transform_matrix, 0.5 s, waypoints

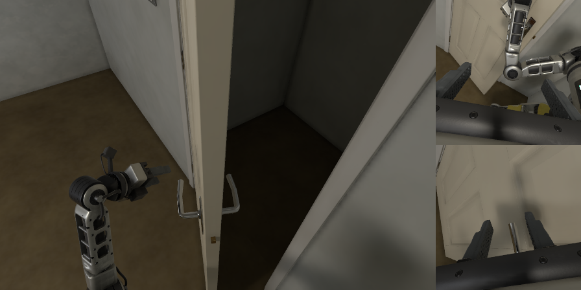R 435 -397 1061, 19 -81 -55, -27 -59 77, 51. L 335 103 1150, 5 -92 -40, -94 -18 29, 110. Camera -5 -286 1683, 54 -37 -75, -55 -83 2
right matrix: 0.946 -0.266 0.187 0.435 -0.004 -0.585 -0.811 -0.397 0.325 0.766 -0.554 1.061; gripper: 0.051
left matrix: 0.332 -0.942 0.051 0.335 -0.360 -0.177 -0.916 0.103 0.872 0.285 -0.398 1.150; gripper: 0.110

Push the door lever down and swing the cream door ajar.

right matrix: 0.902 -0.266 0.341 0.470 0.129 -0.587 -0.799 -0.364 0.413 0.765 -0.495 1.090
left matrix: 0.332 -0.942 0.052 0.335 -0.360 -0.177 -0.916 0.103 0.872 0.285 -0.398 1.150
